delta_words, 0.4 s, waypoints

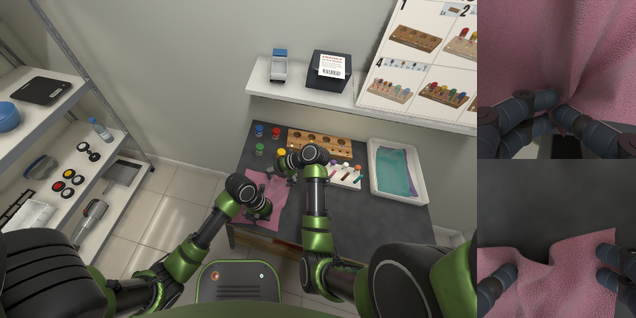R 175 767 386, -5 100 1, 96 5 -27, 66, tips 0 -42 145, 12 41 147, -12 41 147. L 63 755 223, -5 100 2, 95 5 -30, 0, tips 0 5 141, 12 -7 144, -12 -7 144. Base. Head 0 57. Camera 787, 0 84 54, 100 0 0

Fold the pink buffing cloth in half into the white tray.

R right 5 down 2 near 3 tipaway 0 open 5t500500500i500506501m500505501 L right 0t500484491i500513494m500513494 B500500500
